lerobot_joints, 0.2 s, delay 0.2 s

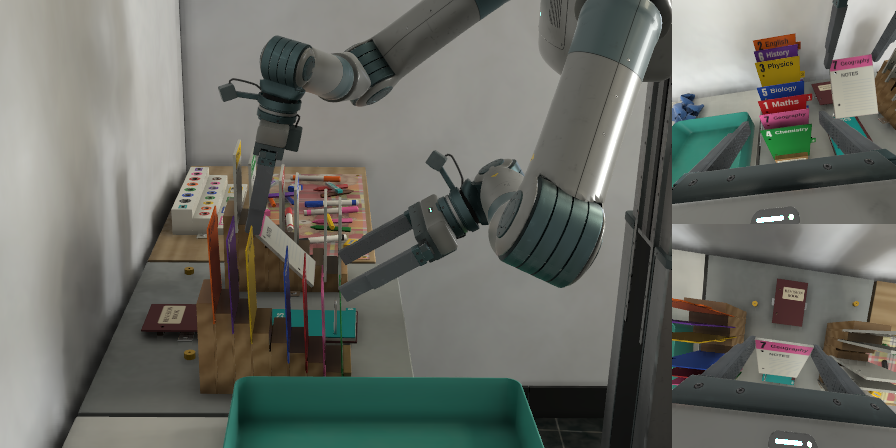R joints 49 11 -64 97 38 -103 68, 592 11 210, 20 -1 -98, -2 -100 0, 104. L joints 30 46 -98 134 -35 -91 96, 443 193 183, 86 0 -51, 0 -100 0, 128. Torso joints 899. Base. Camera 480 1567 760, -1 -94 -34, -100 1 1
{"right_j1.pos": 49.0, "right_j2.pos": 10.5, "right_j3.pos": -64.1, "right_j4.pos": 96.6, "right_j5.pos": 38.3, "right_j6.pos": -103.1, "right_j7.pos": 68.4, "right_grip.pos": 81, "left_j1.pos": 29.8, "left_j2.pos": 46.0, "left_j3.pos": -97.5, "left_j4.pos": 133.5, "left_j5.pos": -34.9, "left_j6.pos": -90.6, "left_j7.pos": 95.7, "left_grip.pos": 100, "t1.pos": 898.9, "forward.pos": 0.0, "left.pos": 0.0, "turn_left.pos": 0.0}

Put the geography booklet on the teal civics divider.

{"right_j1.pos": 49.0, "right_j2.pos": 5.9, "right_j3.pos": -59.9, "right_j4.pos": 76.0, "right_j5.pos": 51.6, "right_j6.pos": -103.2, "right_j7.pos": 58.0, "right_grip.pos": 75, "left_j1.pos": 29.6, "left_j2.pos": 46.0, "left_j3.pos": -97.8, "left_j4.pos": 133.1, "left_j5.pos": -35.7, "left_j6.pos": -90.4, "left_j7.pos": 96.0, "left_grip.pos": 100, "t1.pos": 898.9, "forward.pos": 0.1, "left.pos": 0.0, "turn_left.pos": 0.0}
